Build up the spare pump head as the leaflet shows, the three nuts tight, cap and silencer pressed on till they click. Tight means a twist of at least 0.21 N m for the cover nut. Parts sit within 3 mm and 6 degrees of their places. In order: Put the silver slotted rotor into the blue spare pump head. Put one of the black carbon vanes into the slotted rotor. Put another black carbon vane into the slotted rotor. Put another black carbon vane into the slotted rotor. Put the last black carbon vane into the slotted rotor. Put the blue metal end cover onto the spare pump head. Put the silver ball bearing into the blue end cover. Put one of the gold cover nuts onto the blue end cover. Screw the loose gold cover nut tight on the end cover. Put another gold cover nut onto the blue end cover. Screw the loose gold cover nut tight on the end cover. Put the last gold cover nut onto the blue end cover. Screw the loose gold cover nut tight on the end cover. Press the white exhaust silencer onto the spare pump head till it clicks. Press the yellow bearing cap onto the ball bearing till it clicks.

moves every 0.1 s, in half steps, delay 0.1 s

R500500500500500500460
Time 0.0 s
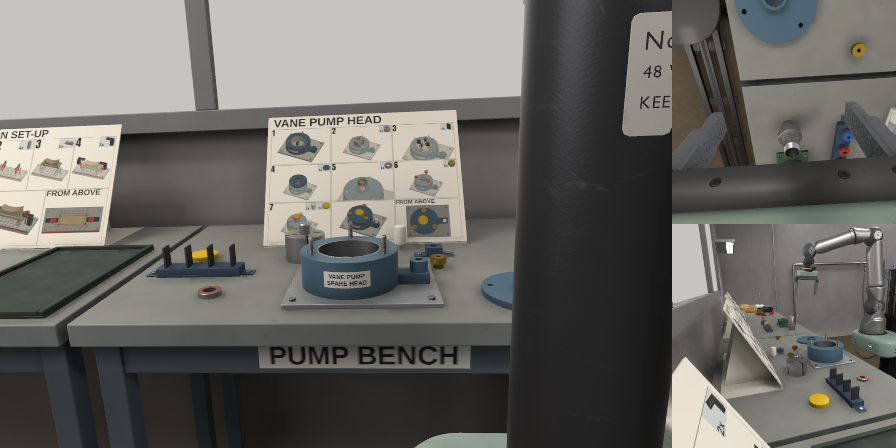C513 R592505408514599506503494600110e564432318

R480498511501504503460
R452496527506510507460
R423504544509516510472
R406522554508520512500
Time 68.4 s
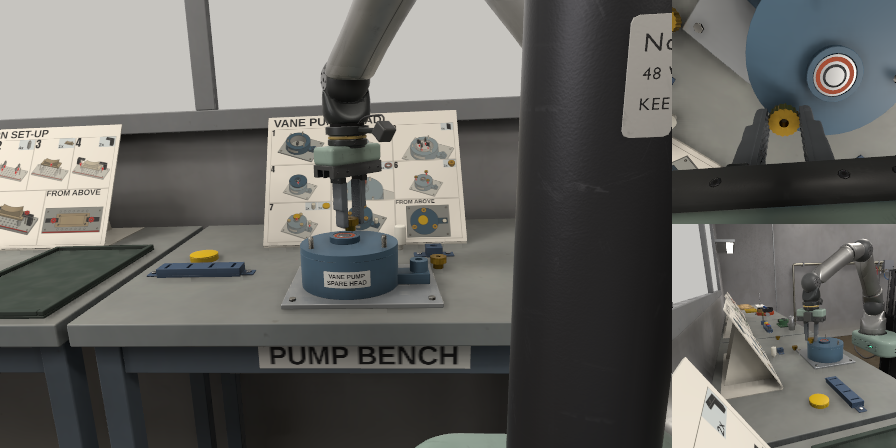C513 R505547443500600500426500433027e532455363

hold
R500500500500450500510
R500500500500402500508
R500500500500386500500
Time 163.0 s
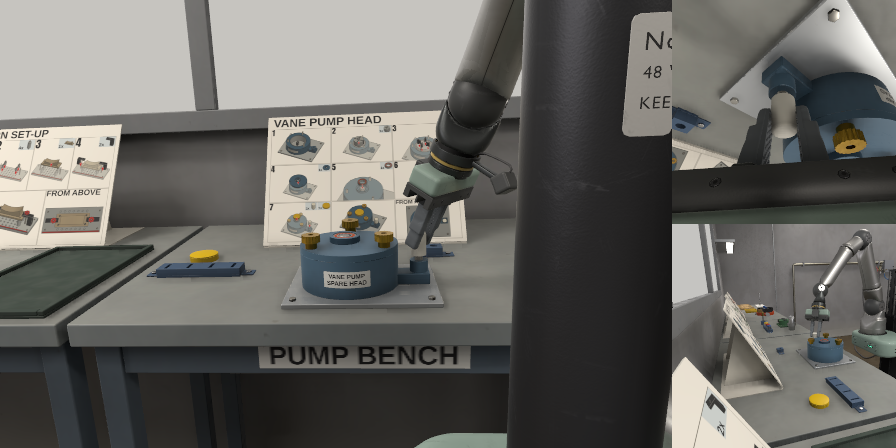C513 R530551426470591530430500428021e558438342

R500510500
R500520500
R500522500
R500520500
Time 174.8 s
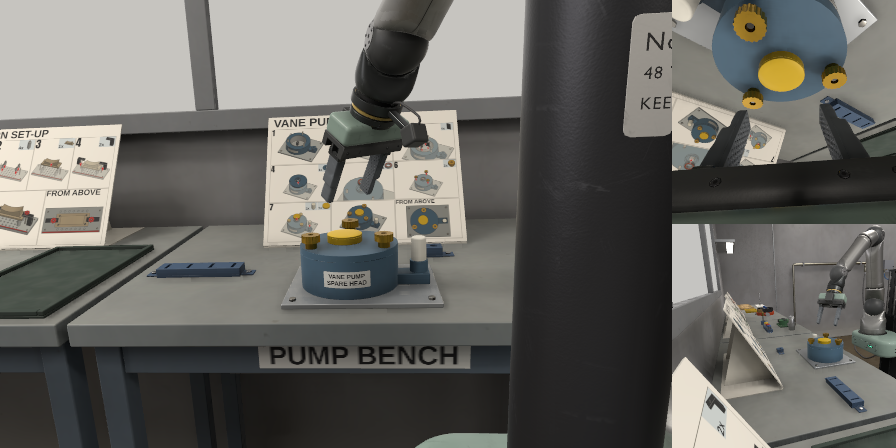C513 R505529424472586542423506437064e553433325

R513482475503488493500
R506492490
hold
R500502500
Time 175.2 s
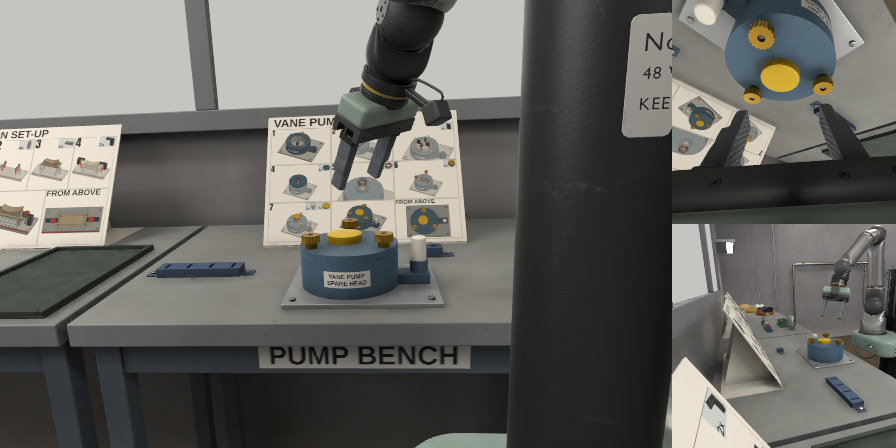C513 R507525419472587542428510431064e556433321

hold
hold
hold
hold
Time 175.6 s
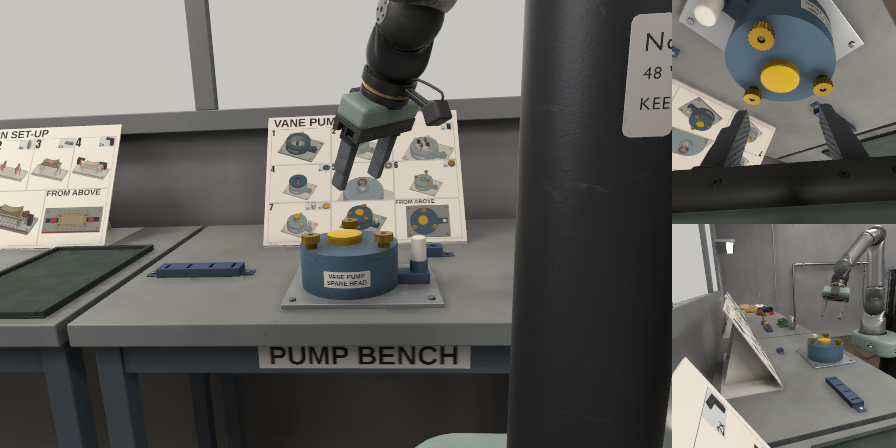C513 R507525419472587542428510431064e556433321

hold
hold
hold
hold
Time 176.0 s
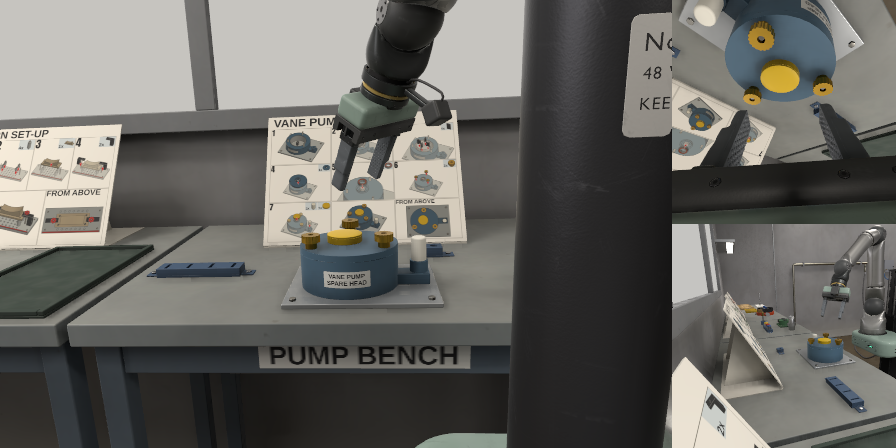C513 R507525419472587542428510432064e556433321

done
